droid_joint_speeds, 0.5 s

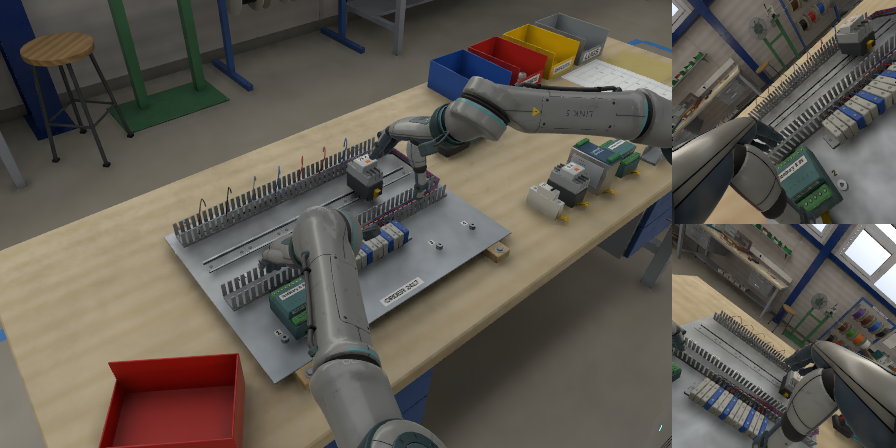R joints 134 39 66 91 61 83 -139, 636 -151 225, 16 3 -99, 96 -22 15, 93, tips 15 -10 122, 21 104 119, 4 105 123, -13 106 120, -28 102 98. L joints 116 25 66 75 77 63 -159, 681 53 87, 0 0 -100, -97 24 0, 93, tips 15 10 122, 21 -103 119, 4 -105 123, -13 -106 119, -28 -102 98. Torso joints 708. Camera 241 479 766, 48 -57 -67, -77 -64 0

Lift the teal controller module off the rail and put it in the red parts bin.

[0.00, 0.00, 0.00, 0.00, 0.00, 0.00, 0.00, 0.00, 0.000, 0.000, 0.000, 0.000, 0.000, 0.000, 0.000, 0.000, 0.000, 0.000, 0.000, 0.000, 0.000, 0.000, 0.000, -0.03, -0.02, 0.00, -0.03, 0.00, -0.02, 0.01, 0.00, 0.000, 0.000, 0.000, 0.000, 0.000, 0.000, 0.000, 0.000, 0.000, 0.000, 0.000, 0.000, 0.000, 0.000, 0.000, 0.000]
